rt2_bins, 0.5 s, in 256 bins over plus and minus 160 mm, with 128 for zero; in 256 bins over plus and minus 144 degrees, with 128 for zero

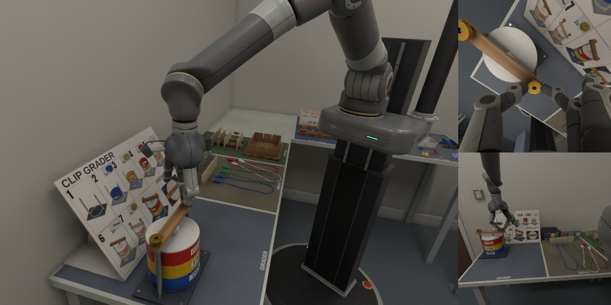R 658 -167 204, 0 0 -100, -36 -93 0, 23, tips 0 -24 175, 30 103 174, 0 22 178, -30 95 176. Base. Camera 1002 323 601, -65 -64 -42, -72 69 5

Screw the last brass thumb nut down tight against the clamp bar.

0 128 128 128 128 128 75 242 128 128 128 128 128 128 128 128 128 128 128 128 128 128 128
